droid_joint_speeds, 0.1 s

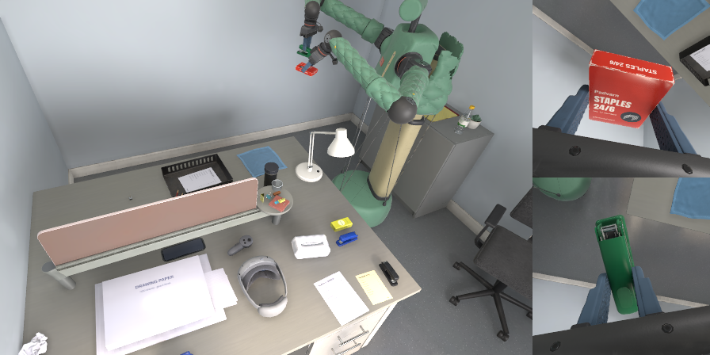R joints 109 34 -88 112 109 -96 123, 650 -28 609, 1 0 -100, 68 73 0, 27. L joints 98 64 -77 125 90 -76 28, 682 234 601, 43 -31 -85, 59 81 0, 70. Torso joints 794. Base. Camera 1052 1910 1345, -9 -73 -68, -100 6 7

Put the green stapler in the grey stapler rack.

[0.00, 0.00, 0.00, 0.01, 0.00, 0.00, 0.01, 0.83, 0.00, 0.01, 0.00, 0.01, 0.00, 0.00, 0.00, 0.41, 0.000, 0.128, -0.193, 0.32]
